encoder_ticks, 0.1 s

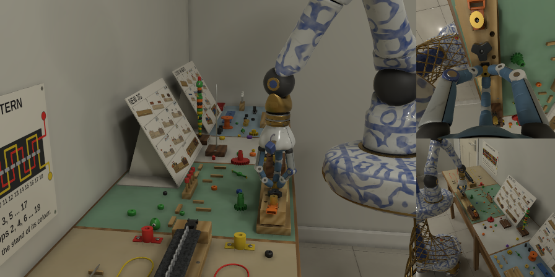R joints -59 28 -45 137 44 29 17, 352 101 89, 0 0 -100, 78 -63 0, 12, tips 0 -14 145, 13 6 146, -12 8 146. Torso joints 566. Base. Camera 349 1173 503, 15 -95 -27, -99 -16 -1
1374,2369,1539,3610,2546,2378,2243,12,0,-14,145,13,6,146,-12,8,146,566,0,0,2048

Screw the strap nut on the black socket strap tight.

1307,2410,1462,3610,2619,2414,2494,0,0,-5,140,-4,1,137,1,-2,138,567,0,0,2048
